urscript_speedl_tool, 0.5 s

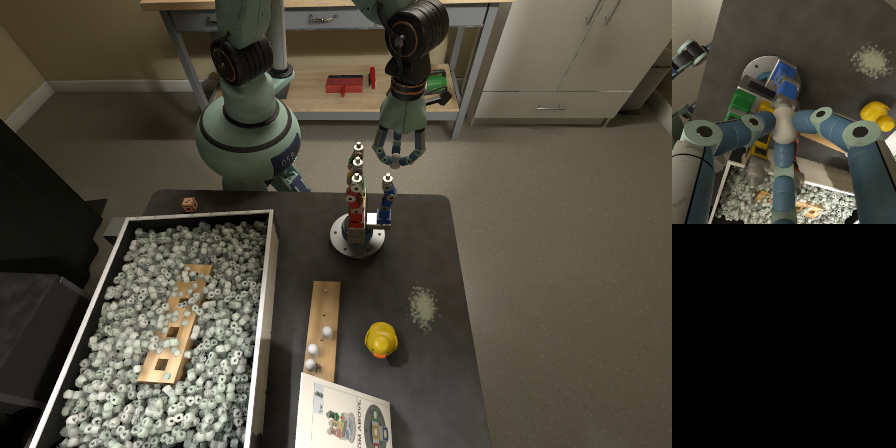R 104 498 535, -3 100 -2, -11 -2 -99, 17, tips 0 -16 146, 15 8 146, -14 8 146. Base. Camera 802, -4 81 59, 100 5 0

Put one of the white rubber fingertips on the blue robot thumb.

speedl(in_tool([-0.009, 0.003, 0.012, 0.00, 0.00, 0.00]), a=5)
rq_move(252)
set_thumb([0.000, 0.000, 0.000])
set_index([0.000, 0.000, 0.000])
set_middle([0.000, 0.000, 0.000])
set_base([0.000, 0.000, 0.000])
